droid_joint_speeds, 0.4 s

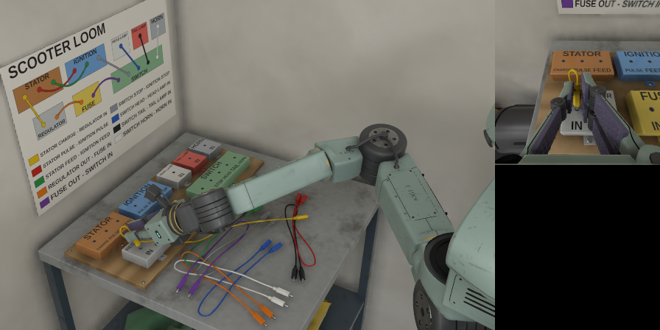R joints 46 102 -92 113 -133 58 75, 869 124 77, 81 15 -56, 19 -98 0, 10. Torso joints 580. Base. Camera 67 708 892, 53 -64 -56, -77 -64 -1

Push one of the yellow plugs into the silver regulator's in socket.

[0.03, 0.00, 0.01, 0.07, -0.02, 0.03, 0.03, 1.00, -0.001, 0.001, 0.000, 0.000]
